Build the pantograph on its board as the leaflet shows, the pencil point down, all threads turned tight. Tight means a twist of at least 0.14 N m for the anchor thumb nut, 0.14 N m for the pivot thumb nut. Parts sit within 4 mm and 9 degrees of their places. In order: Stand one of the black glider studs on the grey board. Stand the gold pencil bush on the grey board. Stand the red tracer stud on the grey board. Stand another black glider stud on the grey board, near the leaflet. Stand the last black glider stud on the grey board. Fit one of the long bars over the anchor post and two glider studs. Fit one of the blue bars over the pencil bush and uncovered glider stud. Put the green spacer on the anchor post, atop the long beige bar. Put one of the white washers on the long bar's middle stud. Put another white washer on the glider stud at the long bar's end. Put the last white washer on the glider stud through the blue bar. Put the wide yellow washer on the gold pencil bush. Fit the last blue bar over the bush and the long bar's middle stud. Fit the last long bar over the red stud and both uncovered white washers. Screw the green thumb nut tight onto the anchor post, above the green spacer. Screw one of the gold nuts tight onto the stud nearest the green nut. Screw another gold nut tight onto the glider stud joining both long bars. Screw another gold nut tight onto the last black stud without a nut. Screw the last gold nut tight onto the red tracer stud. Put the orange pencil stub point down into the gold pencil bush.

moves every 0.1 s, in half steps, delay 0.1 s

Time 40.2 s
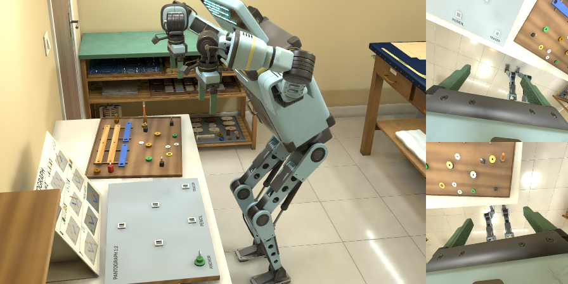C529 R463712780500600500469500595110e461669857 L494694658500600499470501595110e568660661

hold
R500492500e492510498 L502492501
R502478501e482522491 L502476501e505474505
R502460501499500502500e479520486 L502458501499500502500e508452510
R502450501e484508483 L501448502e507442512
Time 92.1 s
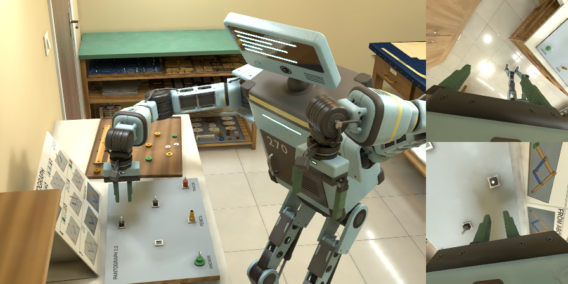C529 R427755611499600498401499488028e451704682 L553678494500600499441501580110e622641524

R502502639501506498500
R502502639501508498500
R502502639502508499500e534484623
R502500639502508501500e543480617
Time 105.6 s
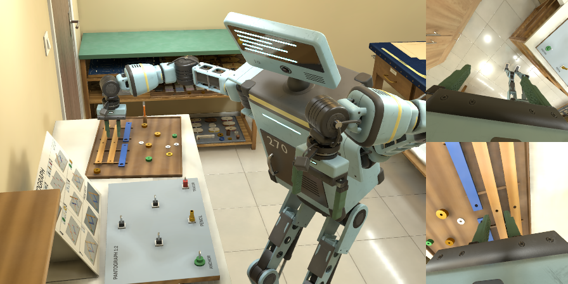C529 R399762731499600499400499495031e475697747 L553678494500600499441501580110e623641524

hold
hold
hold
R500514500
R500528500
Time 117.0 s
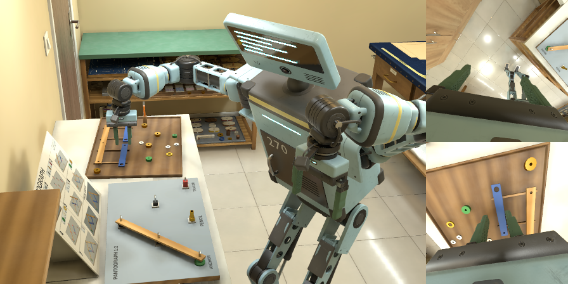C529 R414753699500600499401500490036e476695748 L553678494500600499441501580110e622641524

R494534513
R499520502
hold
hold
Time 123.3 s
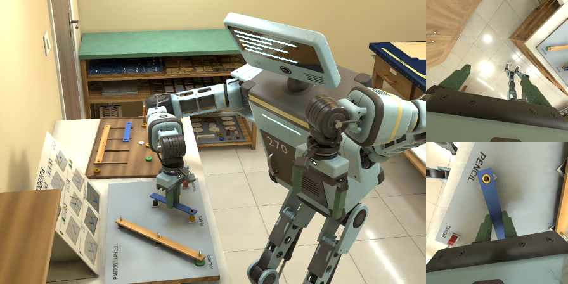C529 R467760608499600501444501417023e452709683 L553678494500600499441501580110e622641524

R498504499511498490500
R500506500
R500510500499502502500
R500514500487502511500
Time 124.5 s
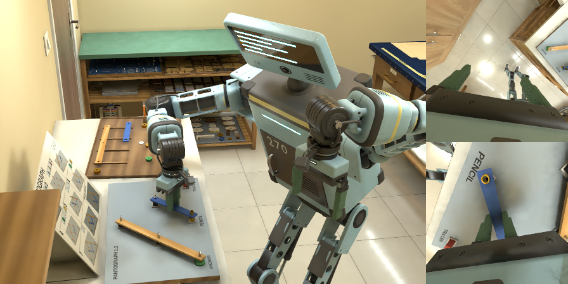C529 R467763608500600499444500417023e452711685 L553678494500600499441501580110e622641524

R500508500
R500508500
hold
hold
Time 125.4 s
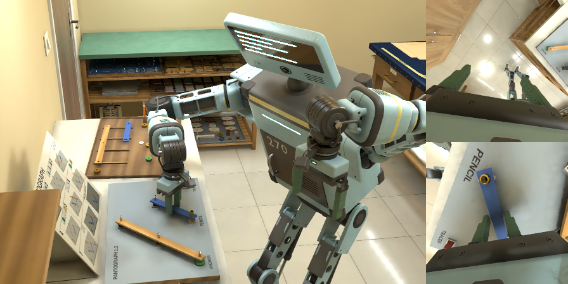C529 R467764608498600501444499417033e452711684 L553678494500600499441501580110e622641524

hold
hold
R499476502
R499454512
R495456550501498498500
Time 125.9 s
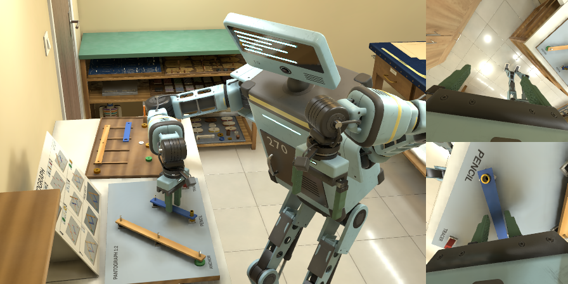C529 R467763608497600501444499417033e452711684 L553678494500600499441501580110e622641524

R491472595501496498500e499476597
R487486625498494499500
R489496636500490500500
R490502638501488498500
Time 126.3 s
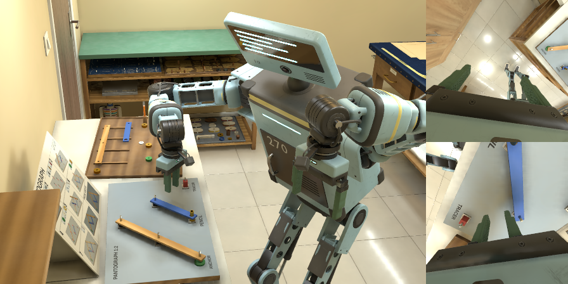C529 R465755626498600500446499416033e452706702 L553678494500600499441501580110e623641524

R489500636501486498500
R488500638501484498500
R488500638501482498500
R491500636500482500500
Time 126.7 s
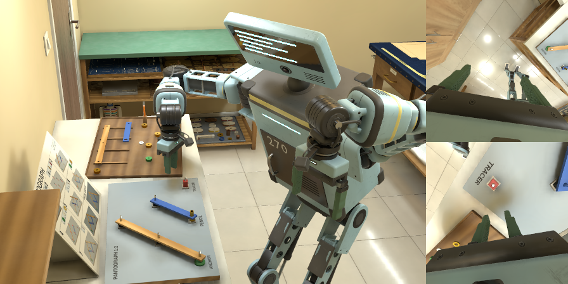C529 R462756660499600499457499410033e464701734 L553678494500600499441501580110e623641524

R493500637502482501500
R493500637502482499500e617454595
R494500639501480498500e623458576
R496500638500480500500e626460563
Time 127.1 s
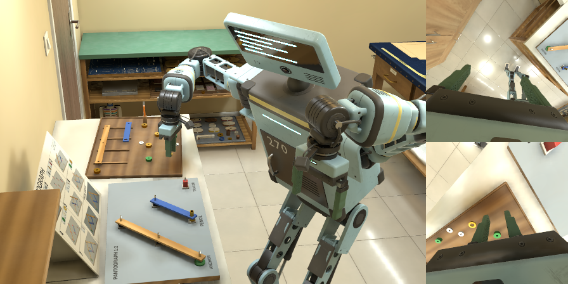C529 R460756685499600500468499405033e487691758 L553678494500600499441501580110e622641524

R498498638500482500500e622460547
R500500639501482498500e610466531
R499500636501484498500e598472522
R501502635502484501500e584480512
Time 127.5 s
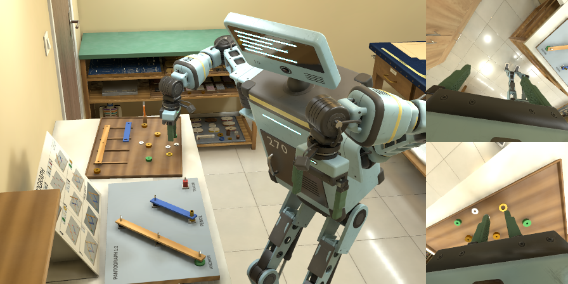C529 R459756719499600499483499401033e514682769 L553678494500600499441501580110e622641524

R501504629502486501500e567486505
R502512610500488500500e545494502
R502524585501492498500e526502503
R499530549502494501500
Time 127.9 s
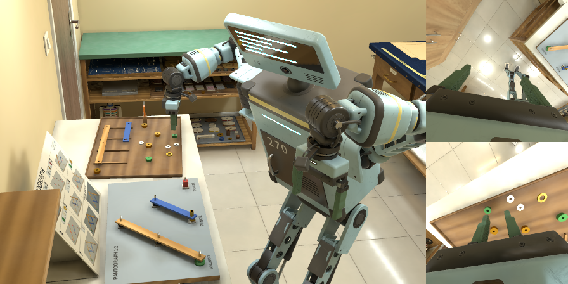C529 R460757743500600499492499400033e529679770 L553678494500600499441501580110e622641524

R498532522
R498520506
hold
hold
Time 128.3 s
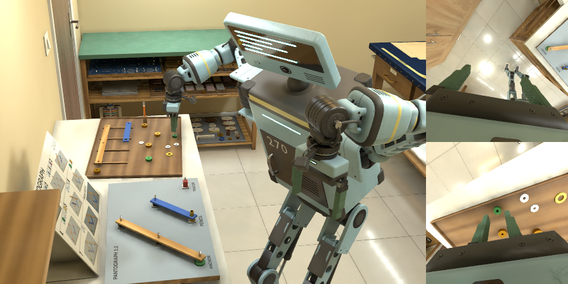C529 R459763750500600499494499400033e529680771 L553678494500600499441501580110e622641524

hold
hold
R500514500
R501530498
R500534500
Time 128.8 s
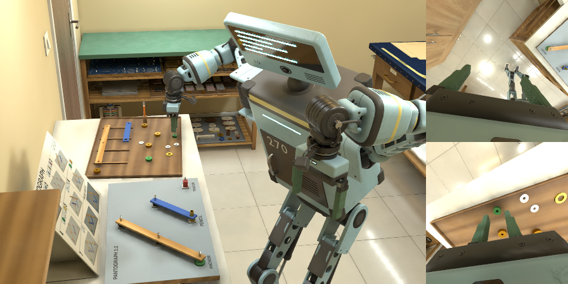C529 R459764750499600499494499400033e529680771 L553678494500600499441501580110e622641524

R500530500
R500522500
R500516500
R500508500
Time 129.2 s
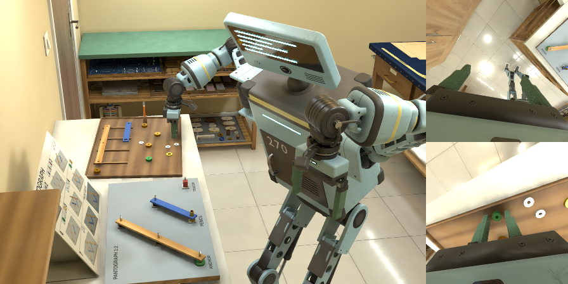C529 R460771750500600499494499400033e526681771 L553678494500600499441501580110e622641524

hold
hold
R500500500500500500480
hold
hold
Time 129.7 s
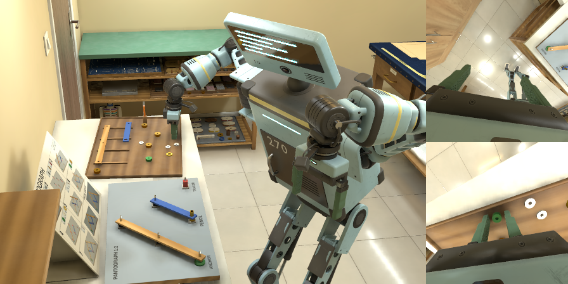C529 R460772750499600499494499400032e526682771 L553678494500600499441501580110e622641524

hold
hold
hold
R501476498e512500501
R500448494e520494501
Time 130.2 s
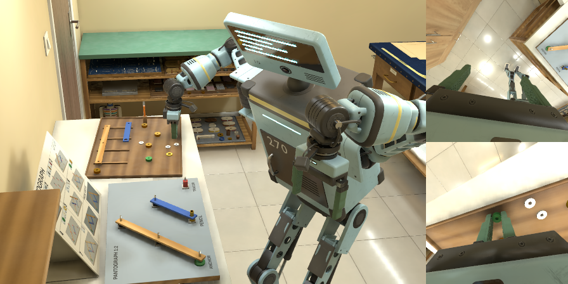C529 R460772750499600499494499400019e526682771 L553678494500600499441501580110e622641524

R500420477e519486499
R499406456e511482497
R498414423e488488497
R495432393e464496497
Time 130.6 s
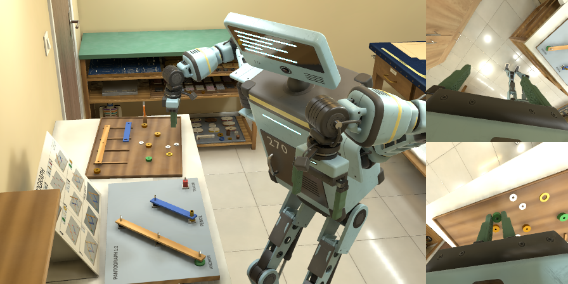C529 R459754743499600500494500400019e530679771 L553678494501600499441501580110e622641524

R494456374e438504494
R494476368e414514488
R495488364e399520482
R499498365e389528473
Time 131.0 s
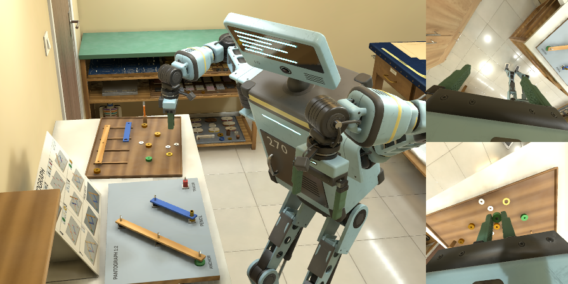C529 R458745716499600500494500400019e517680769 L553678494500600499441501580110e622641524

R501502364e384536463
R503500364e376544444
R509500366
R513500365498502499500
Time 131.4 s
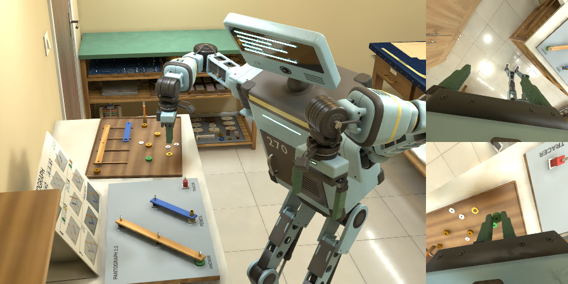C529 R459745690500600500494500400019e492687760 L553678494501600499441501580110e622641524

R517502366
R519500366e397550382
R521500365e409540368
R523500365e424532360
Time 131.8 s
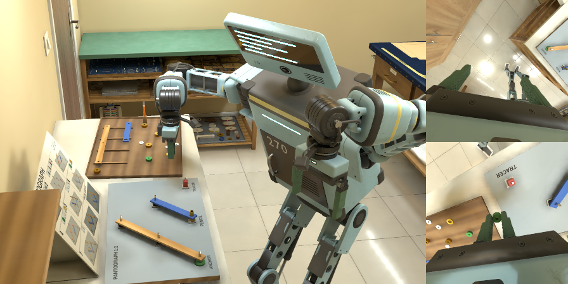C529 R463745661500600499493499400019e467699738 L553678494501600499441501580110e622641524

R527500367e439528355
R529500367
R533500368
R533500368e484496359
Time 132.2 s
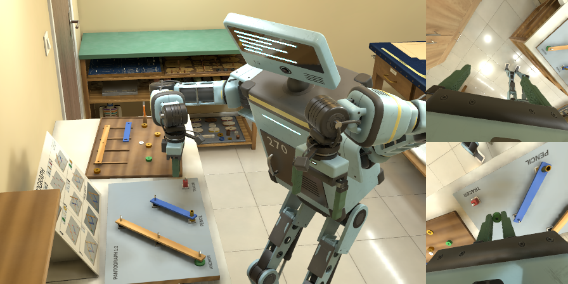C529 R469745628500600500493500400019e453705707 L553678494501600499441501580110e622641524

R533500368e495480364
R531500368e508484368
R533500368e520492369
R533500368498500499500e532494372
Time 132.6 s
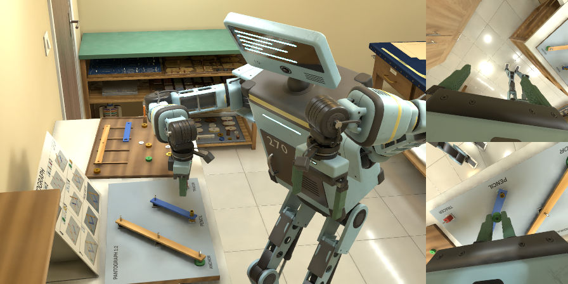C529 R476745600500600500493500400019e452703676 L553678494500600499441501580110e622641524

R531500368e541494376
R531500368e553490380
R530500371e563488386
R529500375e572484393
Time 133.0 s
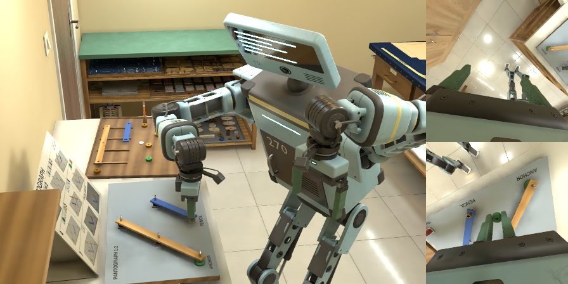C529 R484745571501600500493500400019e461702648 L553678494501600499441501580110e622641524

R524506395
R518512416
R511518445
R503524472
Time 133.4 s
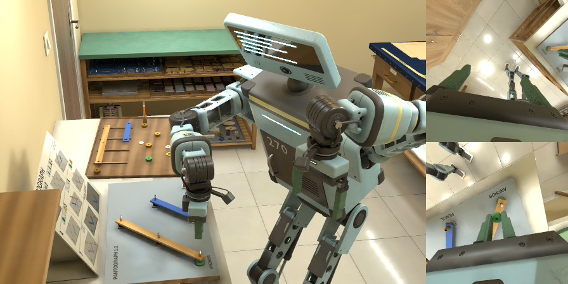C529 R489746550501600500493500400019e476699628 L553678494501600499441501580110e622641524

R498518491
hold
hold
hold
R500516500
